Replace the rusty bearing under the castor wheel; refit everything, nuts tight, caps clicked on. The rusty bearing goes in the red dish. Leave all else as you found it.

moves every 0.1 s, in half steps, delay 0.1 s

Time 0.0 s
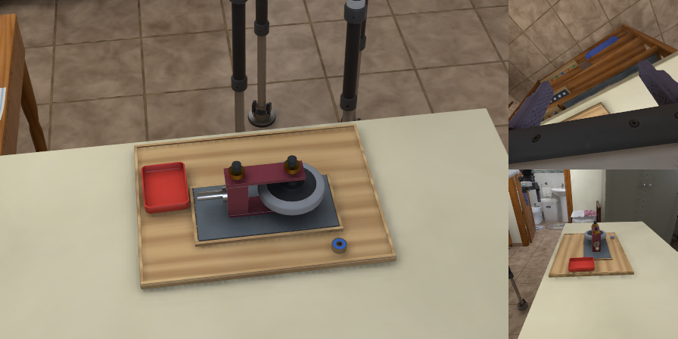C547 R564758617500600500598500478110e476717614

hold
B504500500
B514502500
B529503500
B543505501
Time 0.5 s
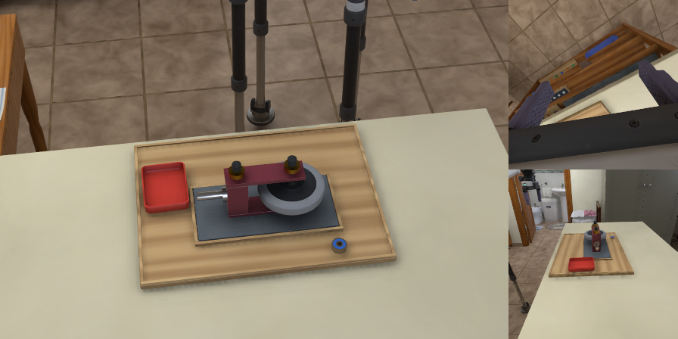C547 R564757615500600500598500478110e476717612

B555506501
B562508501
B566508500
B565508500
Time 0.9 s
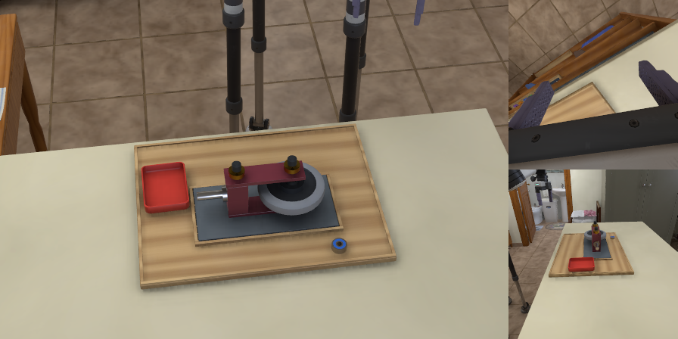C547 R562757592500600500598500478110e474717592

B561507501
B554506501
B543505501
B529503500
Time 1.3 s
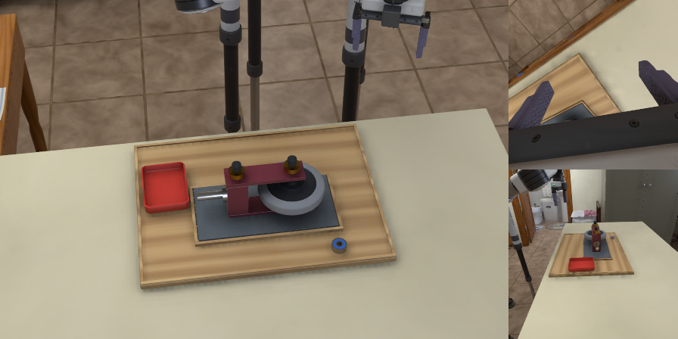C547 R560758568500600501598500479110e472717567

B514502500
hold
hold
hold
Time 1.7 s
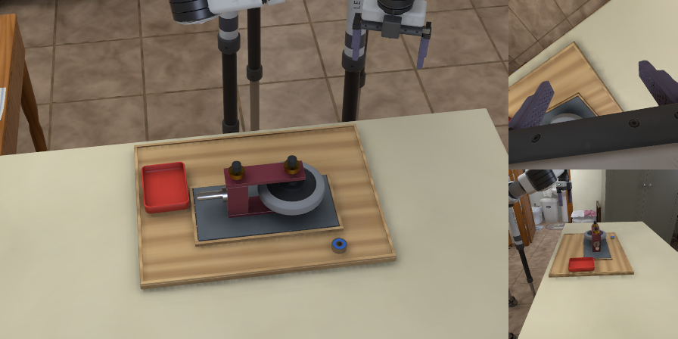C547 R559758563500600501598500479110e471717559

hold
hold
hold
R491500490500526500460
R477502475500556500460
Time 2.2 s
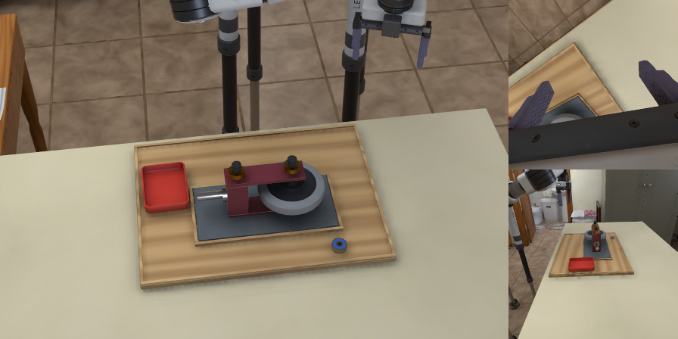C547 R560758563500600500598500479110e471717559

R455504449500584500460
R438506429500600498500
R422508414500610500460
R416508407500612500460
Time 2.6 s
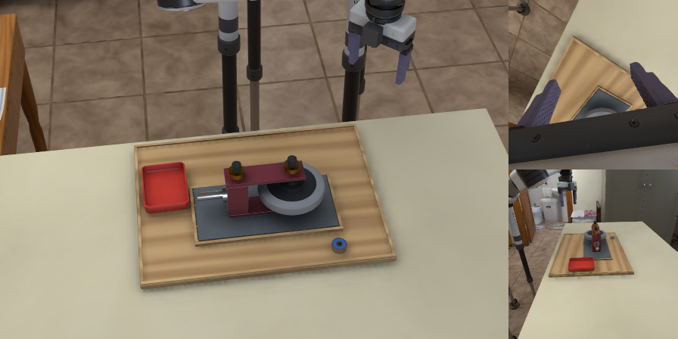C547 R552758554500600500575500434083e463714565

R413508404500610500464
R413510402498610500500
R413512402500610500500
R415512403500610500500e484492520
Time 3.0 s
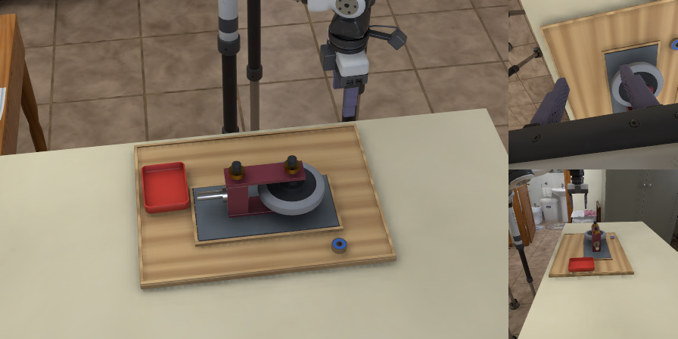C547 R535760535501600501507501400059e453710574

R421512412498610500500e487516505
R432514424499608502500e492516500
R452516446500594502500
R471512466498576500500
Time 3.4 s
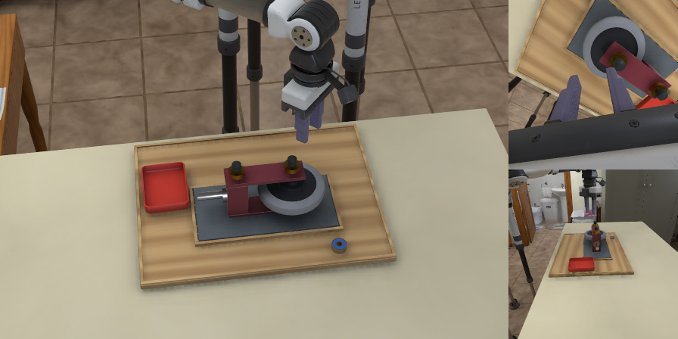C547 R519763517501600501436501423034e451712576

R488506484498544500500
R495502495
hold
hold
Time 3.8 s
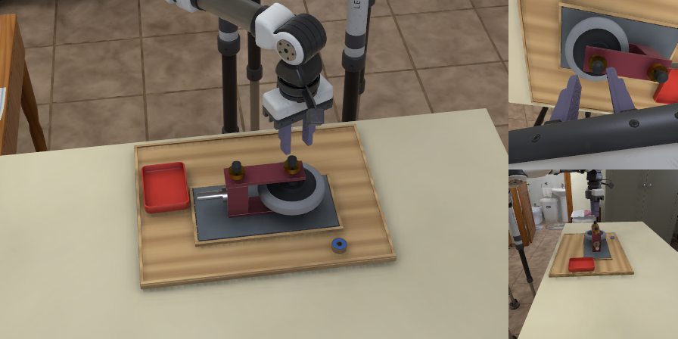C547 R515764513501600501413501451034e451711576

hold
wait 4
R494506499
R487512499
R489520498
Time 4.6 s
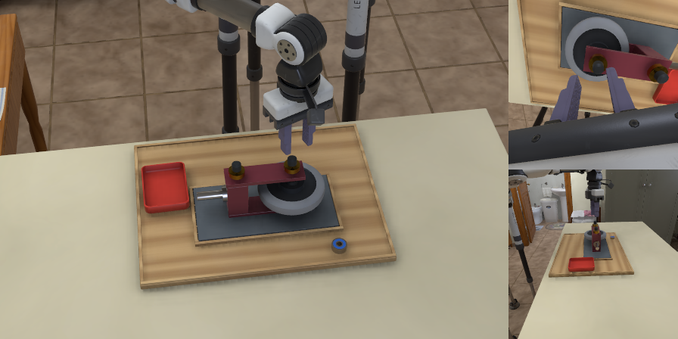C547 R515765513500600500413501450034e451711577

R496524499
R500532500
R500534500
R500530500
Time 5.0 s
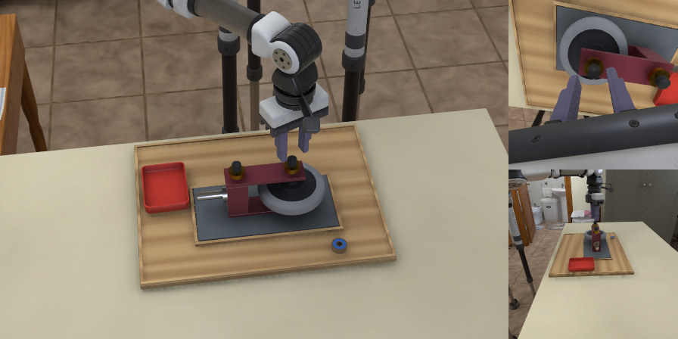C547 R514770513501600500413501450034e449713577

R500522500
hold
hold
hold
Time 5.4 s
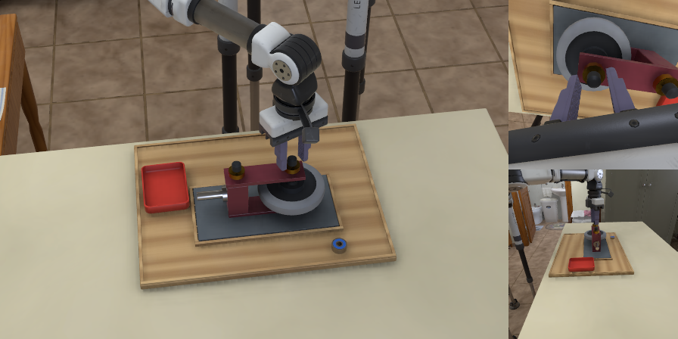C547 R514774513501600500413501450034e449715576

R500500500500500500466
hold
hold
hold
hold
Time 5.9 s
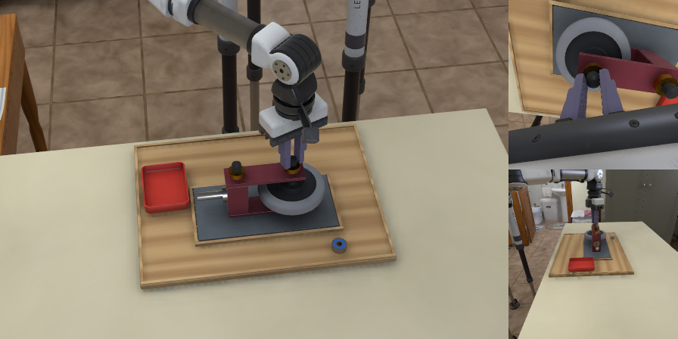C547 R513774512500600500413501450016e449715576

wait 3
R502492501
R502486501
R502478501
R502468501
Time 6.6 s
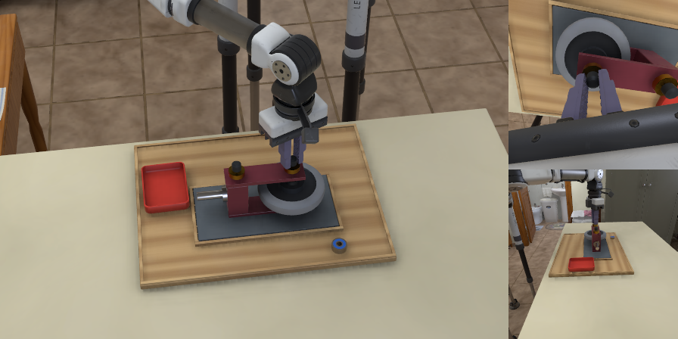C547 R513774512500600501413501450015e449715576

R500470500
R500472498
R498480499
R500490500
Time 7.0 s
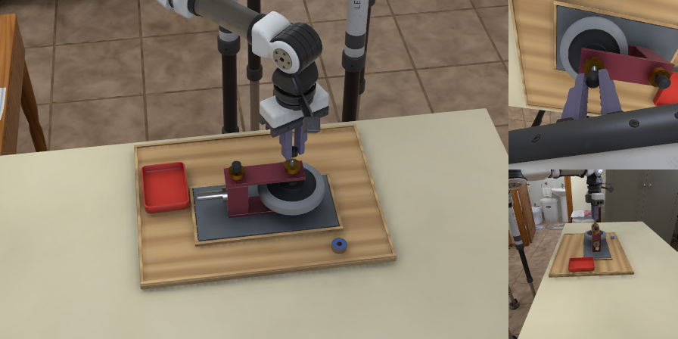C547 R514768513501600500413501450015e450712577

hold
hold
hold
R501508487500510500500
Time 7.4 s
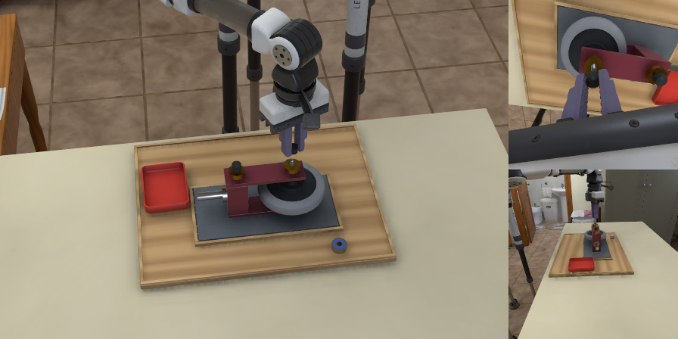C547 R514767513501600500413501450015e450712577

R503520470500518500500
R505540443500528500500
R506558422498532500500
R510576411498534500500
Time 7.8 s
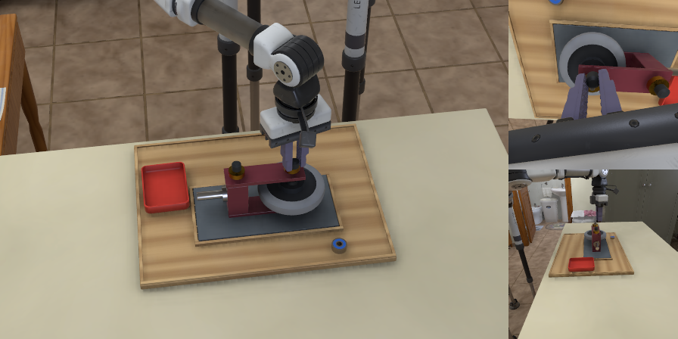C547 R514772505501600501407501463015e453713573

R510586413498534500500
R506590433498536500500
R503590454498536500500
R501582477498530500500
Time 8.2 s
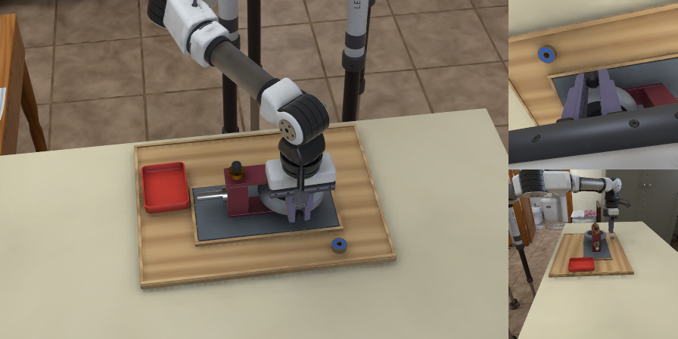C547 R516789490500600501401500486015e462722563

R502570491500524500500
R500552500500514500500
R500536502
R500522502
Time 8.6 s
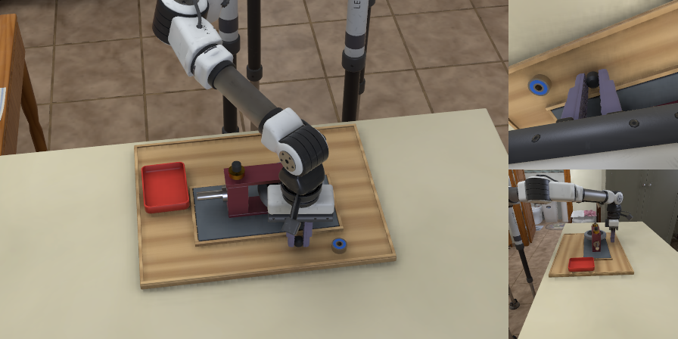C547 R516802488500600501400500500015e464729560

R500514500500500500518
hold
hold
hold
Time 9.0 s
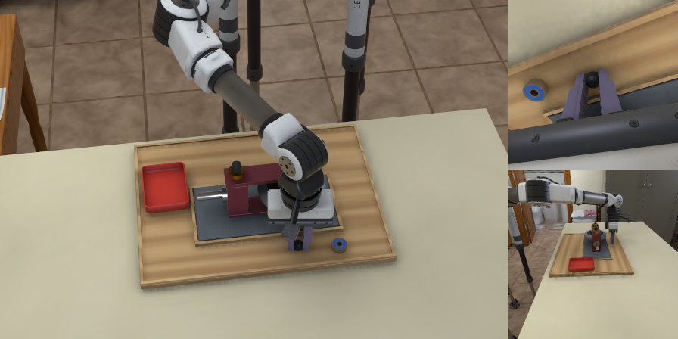C547 R516804488500600501400500500018e463731560

hold
hold
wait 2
R500484500
R500462500498502500500
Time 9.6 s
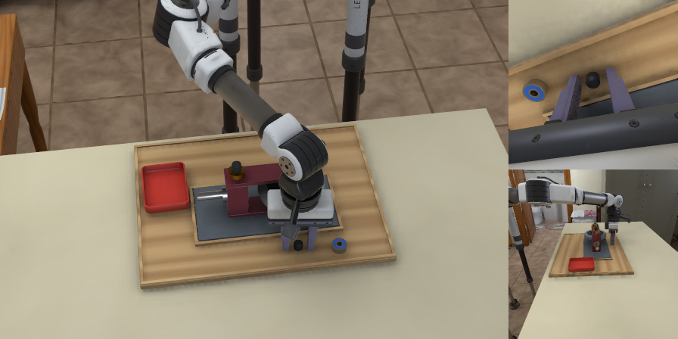C547 R516804488500600501400500500033e463731560

R495424503498516500500
R484400512500534498500
R467384524500554498500
R450388539502566500500
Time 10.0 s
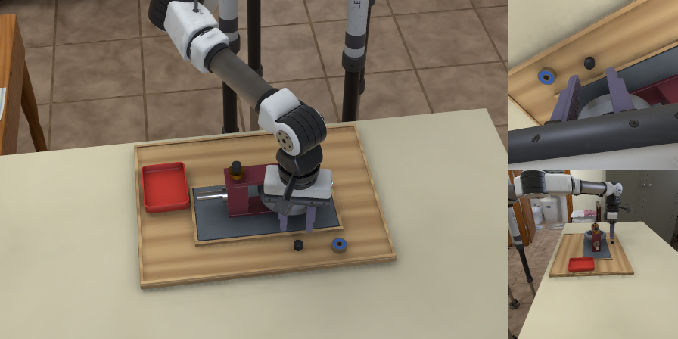C547 R514789489501600500401501515033e462724562

R431402554502570500500
R419422565502570500500e433468574
R412446569500572500500e428484579
R417468565502570500500e433502574
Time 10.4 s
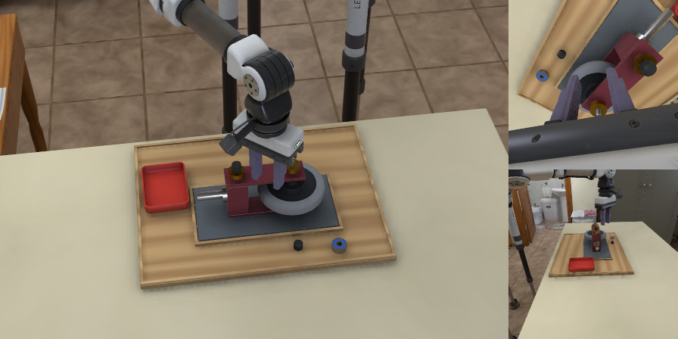C547 R501770500500600500420501560033e452712574

R438490550502560500500e451510555
R462504532502548500500e469516532
R482508512502528500500
R493504504
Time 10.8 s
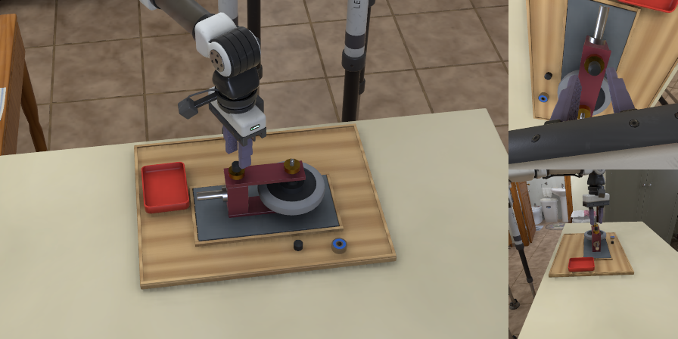C547 R489768509500600500449500586033e442713586

R500502500500502500500
hold
hold
hold
R502516500
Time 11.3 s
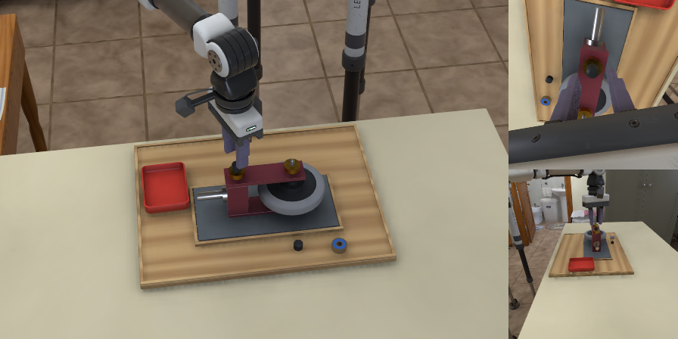C547 R489768509500600500451500587033e441713587

R502530500
R502534500
R500524500
R500514500
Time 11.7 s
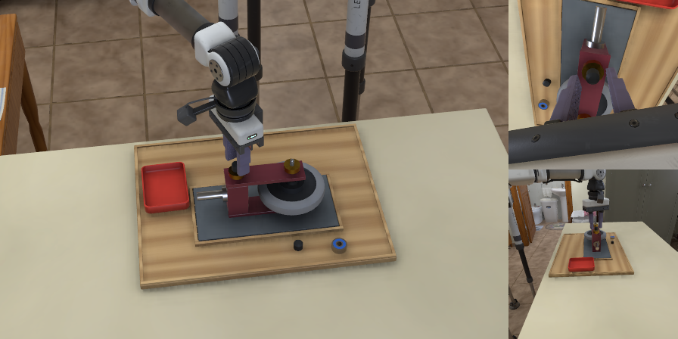C547 R489773509500600500451500587033e441715586

hold
hold
R500498500500500500466
hold
hold
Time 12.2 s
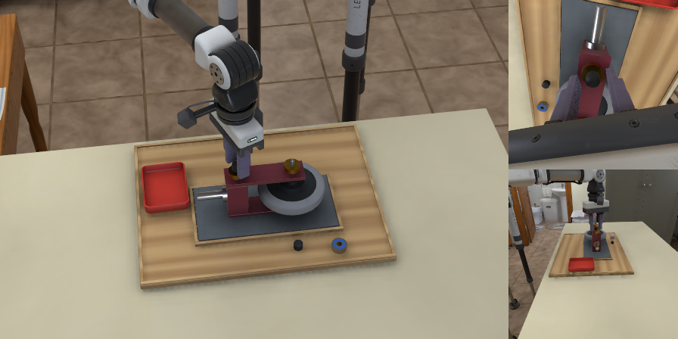C547 R489774509500600500451500587033e441716586

hold
hold
hold
hold
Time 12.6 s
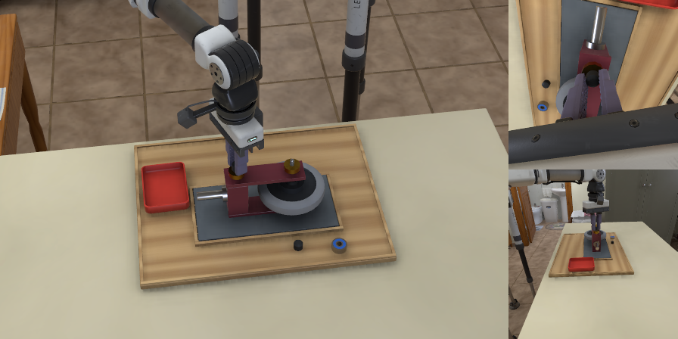C547 R489774509500600500451500587016e441716586

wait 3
R500494500
R500486500
R500478500
R500468500
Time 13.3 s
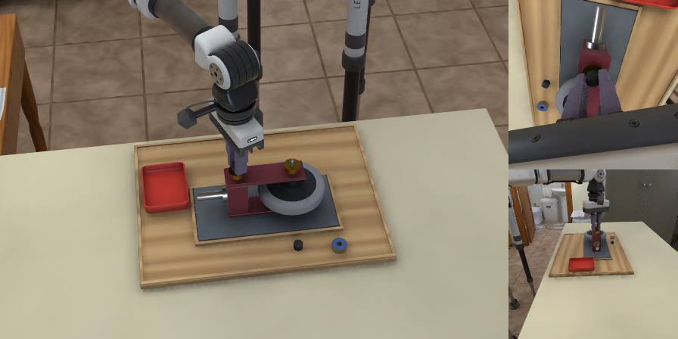C547 R489774509501600501450500587015e441716586

R500456500
R500470500
R500484498
hold
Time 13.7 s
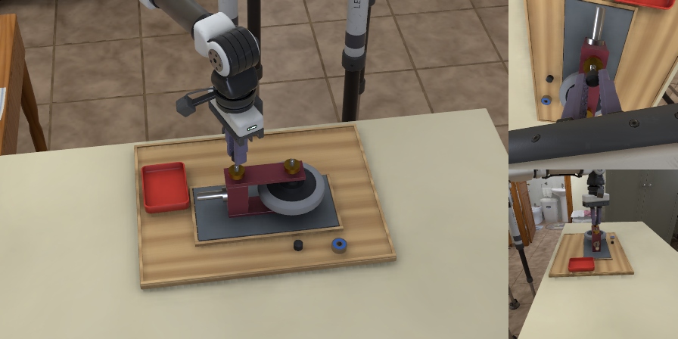C547 R489767509500600500451500587015e442713586

hold
R500500500
hold
R491506498500502500500
R478514493500506500500
R453534485500510500500
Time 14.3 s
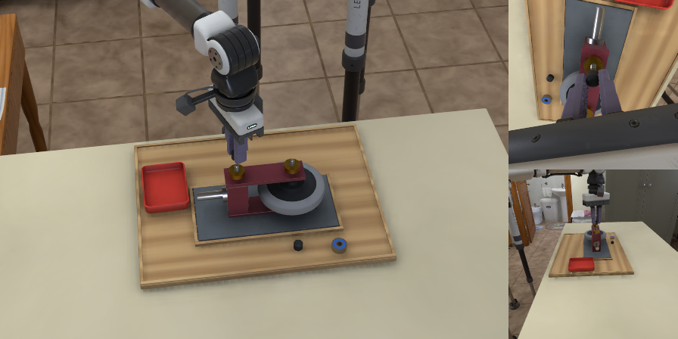C547 R489767509500600500451500587015e442712586

R428554474500514500500
R410574468500518500500
R405582465500518500500
R415584471500518500500
